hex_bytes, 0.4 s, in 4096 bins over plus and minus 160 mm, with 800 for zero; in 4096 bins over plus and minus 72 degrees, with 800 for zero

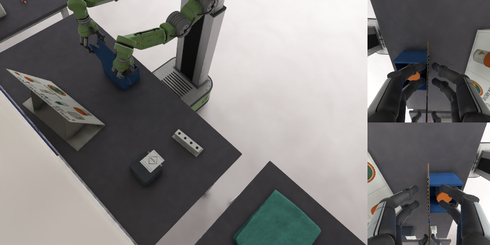R -361 1170 1025, 16 97 -16, 70 0 71, 41, tips 18 -27 147, 18 30 147, -18 30 147, -18 -29 146. L -205 1168 867, -16 98 15, -70 0 -71, 11, tips 19 13 147, 18 -15 147, -18 -14 146, -18 15 147. Base. Camera 1372, 8 89 46, 100 -9 0

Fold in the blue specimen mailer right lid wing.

7FB809801800800800D0F8008648008007A28008007B580080084B800800800800800800800FFF8007AE80080084A80180084A8018007B6801800800800
